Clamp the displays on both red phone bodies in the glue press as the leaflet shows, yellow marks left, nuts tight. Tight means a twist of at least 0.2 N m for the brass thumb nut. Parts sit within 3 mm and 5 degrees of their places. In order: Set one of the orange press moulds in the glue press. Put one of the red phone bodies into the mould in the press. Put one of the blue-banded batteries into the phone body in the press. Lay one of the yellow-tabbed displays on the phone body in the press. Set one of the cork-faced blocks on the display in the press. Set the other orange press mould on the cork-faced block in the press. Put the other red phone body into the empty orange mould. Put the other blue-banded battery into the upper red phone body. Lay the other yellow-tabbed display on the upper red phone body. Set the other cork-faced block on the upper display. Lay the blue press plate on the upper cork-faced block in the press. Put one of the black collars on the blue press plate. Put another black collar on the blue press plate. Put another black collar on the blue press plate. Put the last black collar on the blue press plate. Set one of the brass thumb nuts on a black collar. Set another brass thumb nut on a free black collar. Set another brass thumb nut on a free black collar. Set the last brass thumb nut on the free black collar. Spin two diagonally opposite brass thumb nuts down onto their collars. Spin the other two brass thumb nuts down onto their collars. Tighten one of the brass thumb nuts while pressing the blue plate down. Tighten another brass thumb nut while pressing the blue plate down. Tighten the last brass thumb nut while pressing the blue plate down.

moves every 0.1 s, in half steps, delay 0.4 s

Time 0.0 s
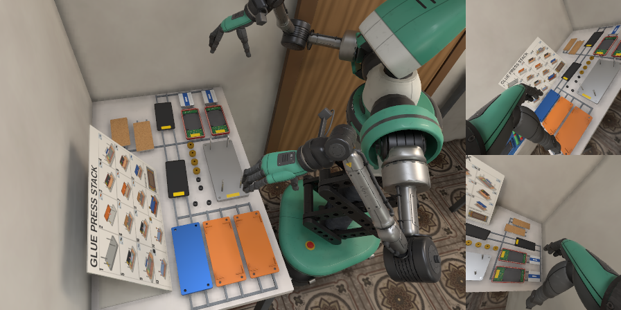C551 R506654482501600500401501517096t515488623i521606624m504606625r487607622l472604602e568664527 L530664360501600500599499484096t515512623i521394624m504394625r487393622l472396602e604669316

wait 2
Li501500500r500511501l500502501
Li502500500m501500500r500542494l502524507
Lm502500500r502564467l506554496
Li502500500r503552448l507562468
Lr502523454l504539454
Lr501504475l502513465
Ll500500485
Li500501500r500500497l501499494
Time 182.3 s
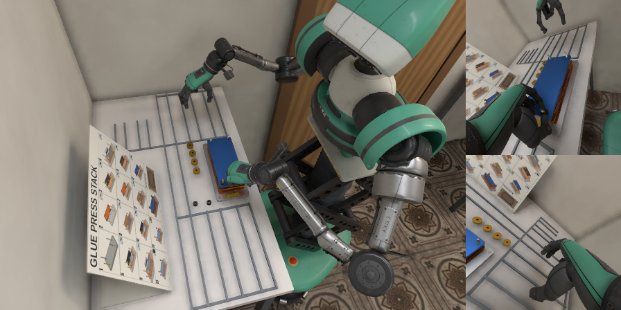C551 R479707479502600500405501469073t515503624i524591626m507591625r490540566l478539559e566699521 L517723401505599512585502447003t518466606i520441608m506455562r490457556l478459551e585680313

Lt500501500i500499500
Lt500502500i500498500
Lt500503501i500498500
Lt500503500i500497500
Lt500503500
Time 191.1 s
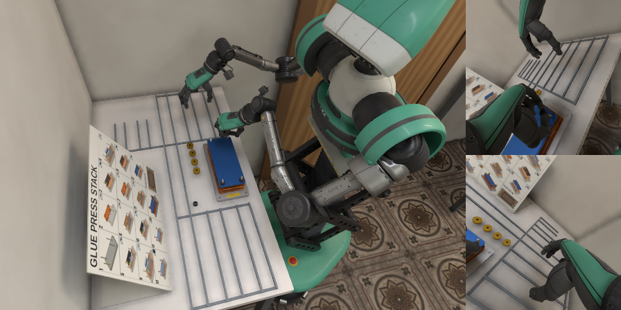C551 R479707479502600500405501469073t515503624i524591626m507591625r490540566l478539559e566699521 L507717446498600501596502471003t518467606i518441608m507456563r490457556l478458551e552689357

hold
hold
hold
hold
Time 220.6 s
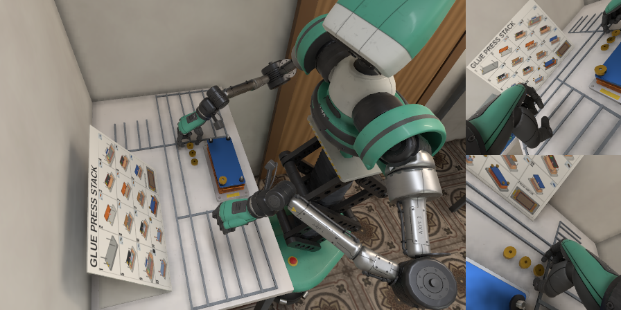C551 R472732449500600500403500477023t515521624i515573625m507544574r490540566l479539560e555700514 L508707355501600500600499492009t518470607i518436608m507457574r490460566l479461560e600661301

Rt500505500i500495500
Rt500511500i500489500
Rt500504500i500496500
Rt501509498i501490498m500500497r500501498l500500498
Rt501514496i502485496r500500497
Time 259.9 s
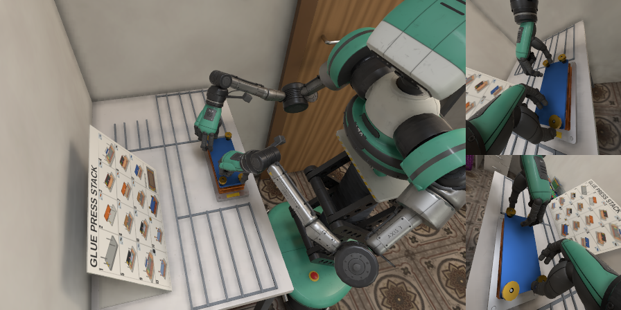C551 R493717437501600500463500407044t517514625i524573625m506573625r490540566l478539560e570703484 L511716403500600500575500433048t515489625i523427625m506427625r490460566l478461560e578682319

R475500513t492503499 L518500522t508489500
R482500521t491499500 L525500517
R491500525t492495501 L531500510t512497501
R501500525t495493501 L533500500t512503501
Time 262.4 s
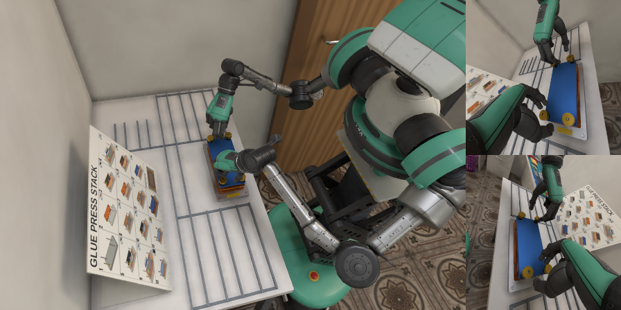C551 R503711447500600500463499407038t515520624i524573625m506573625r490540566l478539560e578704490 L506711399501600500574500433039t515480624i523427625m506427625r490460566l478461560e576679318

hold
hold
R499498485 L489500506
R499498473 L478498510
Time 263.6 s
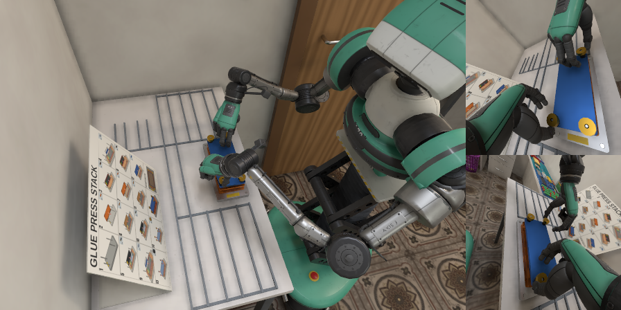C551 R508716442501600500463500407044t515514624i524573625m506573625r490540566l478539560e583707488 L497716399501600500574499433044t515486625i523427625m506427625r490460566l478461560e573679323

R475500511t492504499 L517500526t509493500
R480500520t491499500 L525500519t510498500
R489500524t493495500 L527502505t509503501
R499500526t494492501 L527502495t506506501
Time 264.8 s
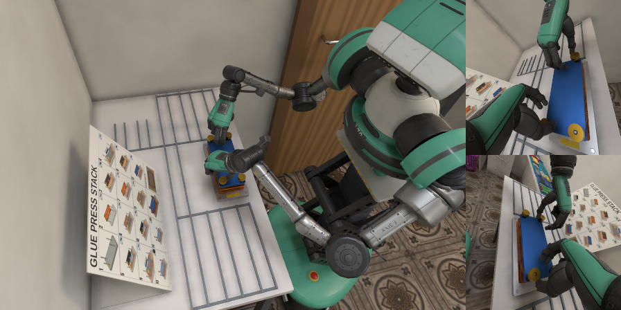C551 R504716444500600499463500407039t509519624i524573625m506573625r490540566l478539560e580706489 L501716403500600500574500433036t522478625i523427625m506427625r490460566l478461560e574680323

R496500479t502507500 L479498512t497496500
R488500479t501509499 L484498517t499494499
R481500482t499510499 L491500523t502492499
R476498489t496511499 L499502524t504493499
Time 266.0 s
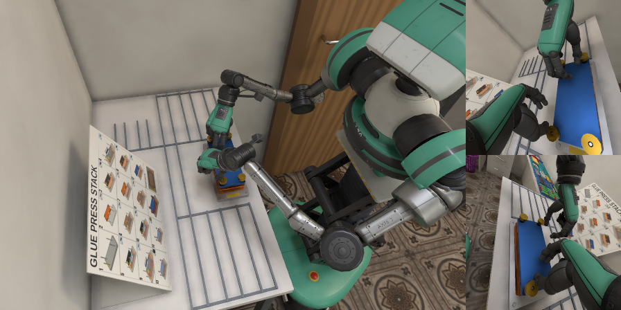C551 R502716439502600500463500407028t517530623i524573625m506573625r490540566l478539560e577706486 L496715405500600500574500432029t509471622i523427625m506427625r490460566l478461560e571679327

R524498503t504493501 L497502475t498512502
R521498496t505497501 L488500479t498507501
R517500487t505500500 L482500486t497503500
R514502482t504502500 L479500494t494497499
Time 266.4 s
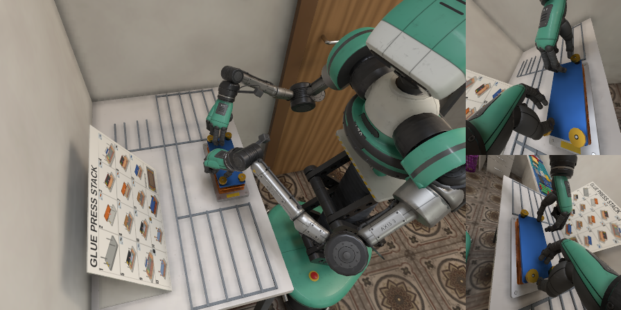C551 R503716444501600500463500407036t509522623i524573625m506573625r490540566l478539560e579706488 L501716404500600500574500433032t523474624i523427625m506427625r490460566l478461560e573680324

R504500478t503504500 L479500502t495494499
R496498477t501505500 L480498510t495491499
R488498479t500507499 L486498520t498490499
R481500484t499510499 L491500525t500489499
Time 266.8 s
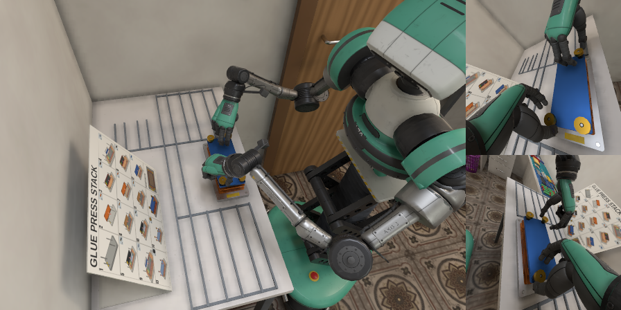C551 R507716444501600500463500407043t512515625i524573625m506573625r490540566l478539560e583706488 L499716399500600500574500433044t521486625i523427625m506427625r490460566l478461560e574679322

R475500493t497511499 L501500527t503489499
R473498503t494510499 L509500526t506490500
R475500513 L518500522t508494500
R480500520t491500500 L526502515
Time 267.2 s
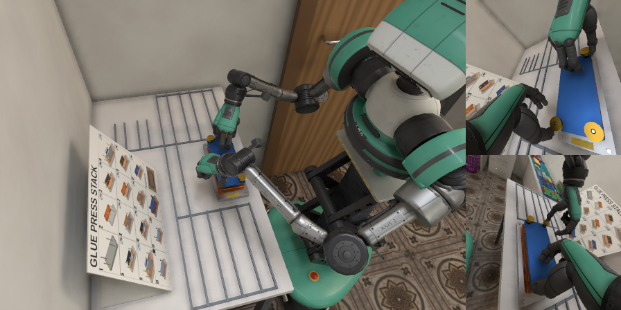C551 R508716439501600500463501407045t519513625i524573625m506573625r490540566l478539560e582707487 L495716401501600500574500433044t511486624i523427625m506427625r490460566l478461560e571678325

R489502526t490495500 L527502505t508504501
R498502528t491491501 L527504495t507508502
R507502526t494488501e513502505 L521504486t505510502
R517500520t498487502 L516502479t502513502
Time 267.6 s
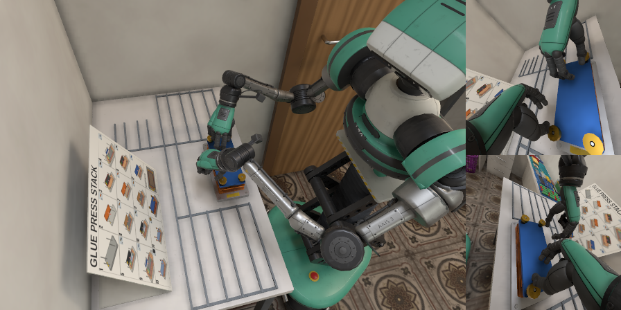C551 R503716438502600500463500407030t521528623i524573625m506573625r490540566l478539560e578706486 L495715405500600500574500432029t510471623i523427625m506427625r490460566l478461560e570678327

R522500511t501490501 L505502473t499513502
R522500502t503494501 L497502473t496512501
R520500494t505499501 L486502477t495509501
R517500487t505503500 L480500486t495504500
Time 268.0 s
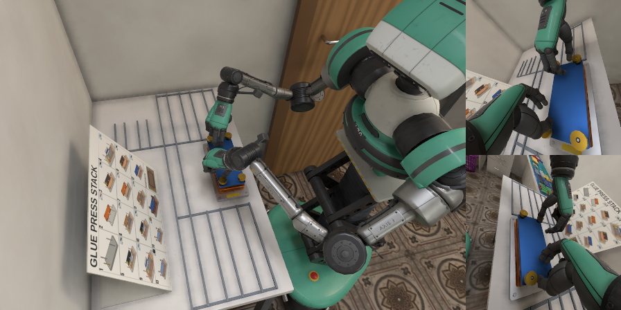C551 R502716443501600500463500407029t510529623i524573625m506573625r490540566l478539560e578705487 L500716405500600500574500433027t519469623i523427625m506427625r490460566l478461560e572680325

R512500482t505505500 L478500496t494500500
R504500478t503507499 L479500504t495497500
R494498476t502508499 L482500511t496495499
R488498477t501509499 L486500518t499493499
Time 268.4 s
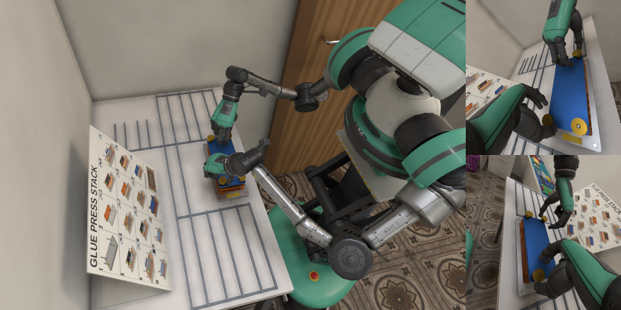C551 R507716444501600500463500407043t511515624i524573625m506573625r490540566l478539560e583706488 L500716400500600500574500433043t520485625i523427625m506427625r490460566l478461560e574680322

R479498484t498510499 L493500523t501491499
R475500493t496510499 L499500524t504489500
R473500503t494507499 L509498526t506489500
R475500513t492503500 L520498524t509489500
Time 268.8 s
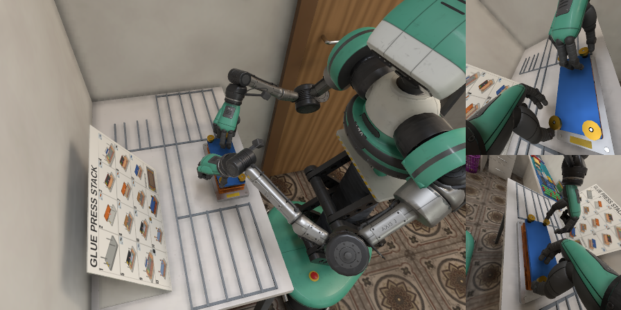C551 R508717440501600500463500407043t518515625i524573625m506573625r490540566l478539560e583707487 L495716400501600500574500433046t512488625i523427625m506427625r490460566l478461560e572679324

R481500523t492498500 L527500520t510491500
R491500527t493495501 L531502510t514497501
R501500527t495492501 L531502498t514504501
R509500524t497490502 L527504487t511509502
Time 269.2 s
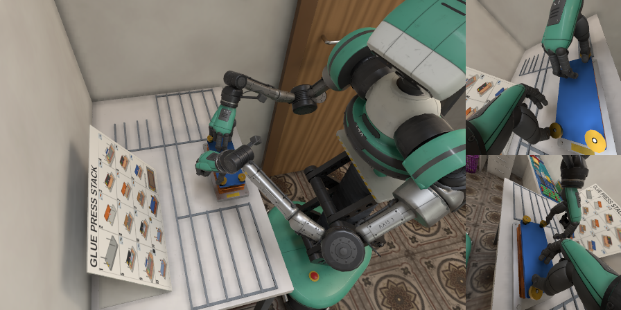C551 R505716437502600500463500407033t521525624i524573625m506573625r490540566l478539560e579706485 L494716403500600500574500433042t506484624i523427625m506427625r490460566l478461560e571678327

R517500520t500488502 L516504479t507513502
R522500514t502489501 L509504473t504517503
R524502515t504493500 L512506468t499520503
R521502518t504497500 L515508464t498521503e516498469
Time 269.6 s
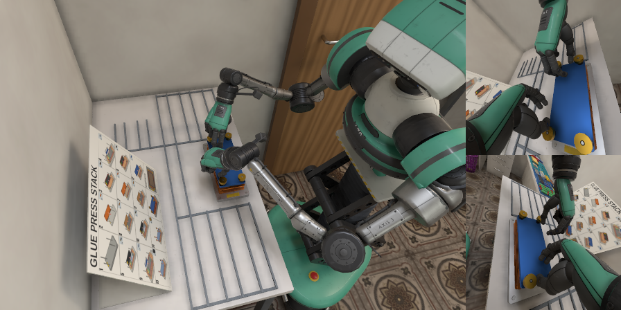C551 R502716442501600499463500407028t511530623i524573625m506573625r490540566l478539560e578705487 L499715405500600500574500432025t515466622i523427625m506427625r490460566l478461560e572680326

R514502513t503502500 L511504478t497513501
Rt502504500 L504500493t493499500
Lt493493500
hold
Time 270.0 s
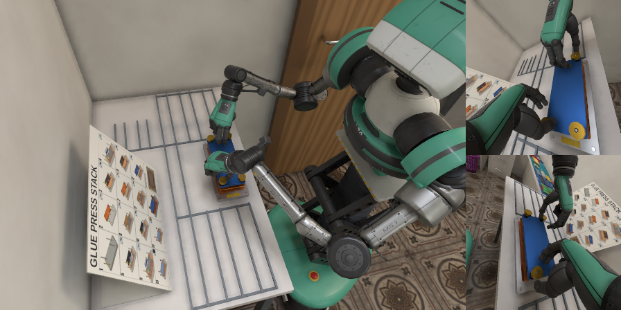C551 R505717445501600499463500407040t511518624i524573625m506573625r490540566l478539560e582706489 L501716402500600500574500432031t525472623i523427625m506427625r490460566l478461560e575680322

hold
hold
L502484502t499499500i500501500
L502468511502500500500
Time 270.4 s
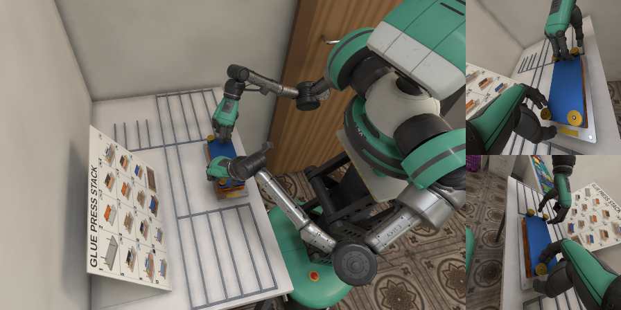C551 R507717447501600500463500407039t514519624i524573625m506573625r490540566l478539560e584706490 L503716398500600500574500433043t517485625i523427625m506427625r490460566l478461560e576680319

L507464536505500505500
L511474559510500510500
L512492562510500512500
L509506547508500510500
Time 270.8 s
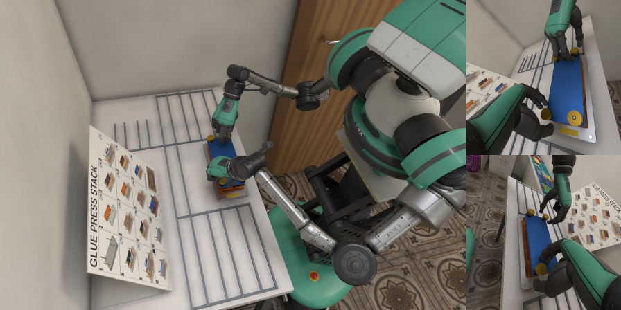C551 R507717447501600500463500407039t515519624i524573625m506573625r490540566l478539560e584706490 L503715398501600500574500433038t515480625i523427625m506427625r490460566l478461560e576680319

L505514527
L502516513
L501518504
L502520502
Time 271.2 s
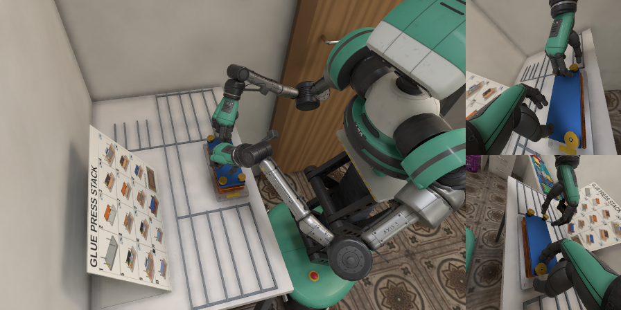C551 R507717447501600500463500407039t515519624i524573625m506573625r490540566l478539560e584706490 L504710407496600505574507433038t515480625i523428625m506427625r490460566l478461560e574681322

L502518502
L500518500
L500518500
L500516500
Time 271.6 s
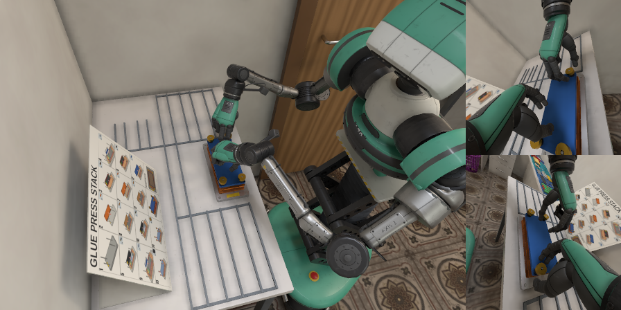C551 R507717447501600500463500407039t515519624i524573625m506573625r490540566l478539560e584706490 L505714412493599508574510433038t515480625i523428625m506427625r490460566l478461560e575683324

L500510500
Lt501499500
hold
L500508500
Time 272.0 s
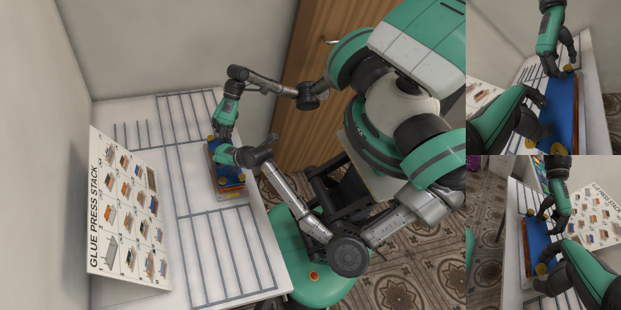C551 R507717447501600500463500407039t515519624i524573625m506573625r490540566l478539560e584706490 L505718412493599508574511433038t515480625i523428625m506427625r490460566l478461560e576684325

Lt501499500
L500512500
L500514500t501499499
hold
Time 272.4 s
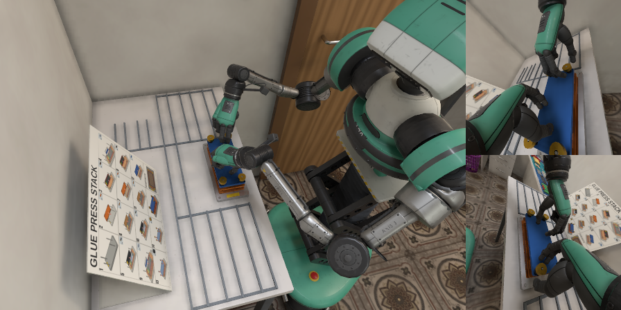C551 R507717447501600500463500407039t515519624i524573625m506573625r490540566l478539560e584706490 L505718412493599508574511433037t515480625i523428625m506427625r490460566l478461560e576684325

hold
hold
Lt501499501
R498500500 L500516502
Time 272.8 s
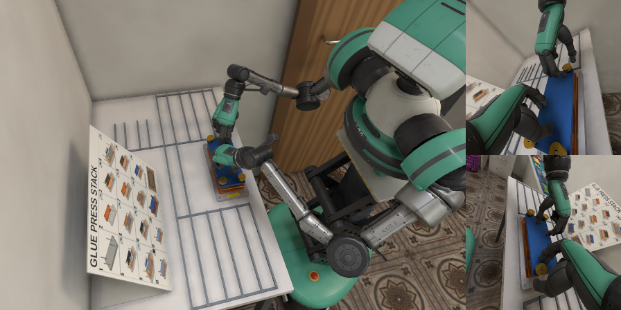C551 R507717447501600500463500407039t515519624i524573625m506573625r490540566l478539560e584706490 L505718412493599507574510433037t515480624i523428625m506427625r490460566l478461560e576685325

R496498489
R494498476 L500518500t502498501
R499500473
R505500476e505508485
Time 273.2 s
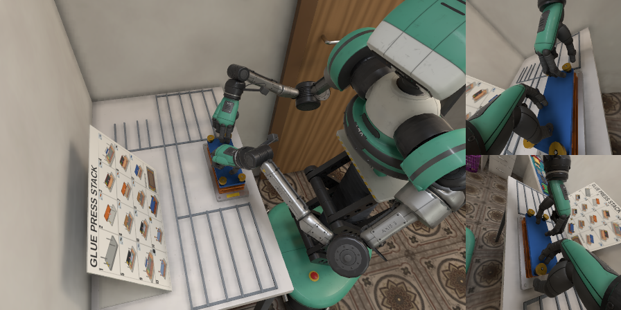C551 R507717447501600500463500407039t515519624i524573625m506573625r490540566l478539560e584706490 L505718412493599507574510433037t515480623i523428625m506427625r490460566l478461560e576685325

R504500478t500504500
R496500477t500506499
R488500477t500508499 Lt503498501
R479500482t499510499
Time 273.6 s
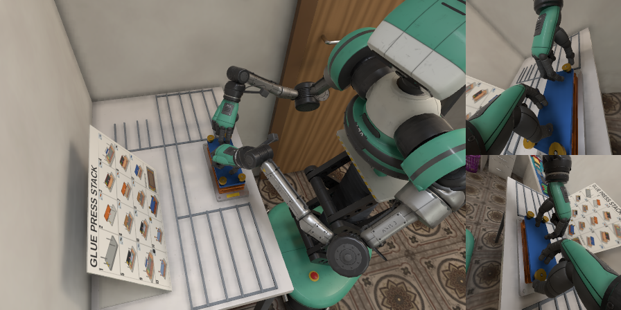C551 R507717444501600500463500407040t514518625i524573625m506573625r490540566l478539560e583706489 L505718412493599507574510433038t514480624i523428625m506427625r490460566l478461560e576684325

R473502491t497511499 Lt504498500
R469500500t494510499
R469502510t492507499
R474502519t490502499
